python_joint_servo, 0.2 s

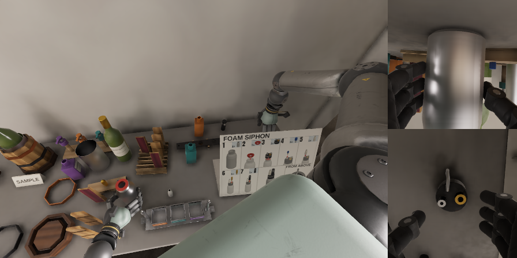R joints 85 72 -122 67 -56 12 -64, 432 -644 89, -1 -1 -100, -89 45 1, 71, tips 0 -45 145, 23 44 147, 0 44 147, -23 44 147. L joints -2 42 -57 107 20 -13 -62, 467 76 66, 77 -49 -40, 54 84 1, 67, tips 0 44 145, 23 -40 146, 0 -40 146, -23 -38 146. Torso joints 841. Base. Head -30 50. Camera 120 -40 783, 56 -32 -77, -50 -87 0
right.servo_j([1.488, 1.252, -2.122, 1.162, -0.980, 0.205, -1.125])
right.gripper.move(0.071)
right.move_thumb(0.000, -0.045, 0.145)
right.move_index(0.023, 0.044, 0.147)
right.move_middle(0.000, 0.044, 0.147)
right.move_ring(-0.023, 0.044, 0.147)
left.servo_j([-0.030, 0.730, -1.000, 1.860, 0.341, -0.221, -1.090])
left.gripper.move(0.067)
left.move_thumb(0.000, 0.044, 0.145)
left.move_index(0.023, -0.040, 0.146)
left.move_middle(0.000, -0.040, 0.146)
left.move_ring(-0.023, -0.038, 0.146)
torso.move(0.841)
base.move(0.000, 0.000, 0.000)
head.move(-0.524, 0.872)

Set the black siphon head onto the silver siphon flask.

right.servo_j([1.426, 1.220, -2.122, 1.119, -0.925, 0.228, -1.116])
right.gripper.move(0.069)
right.move_thumb(0.000, -0.044, 0.145)
right.move_index(0.023, 0.042, 0.147)
right.move_middle(0.000, 0.042, 0.147)
right.move_ring(-0.023, 0.043, 0.147)
left.servo_j([-0.031, 0.730, -1.000, 1.861, 0.342, -0.221, -1.092])
left.gripper.move(0.052)
left.move_thumb(0.000, 0.014, 0.138)
left.move_index(0.023, -0.021, 0.143)
left.move_middle(0.000, -0.021, 0.143)
left.move_ring(-0.023, -0.021, 0.144)
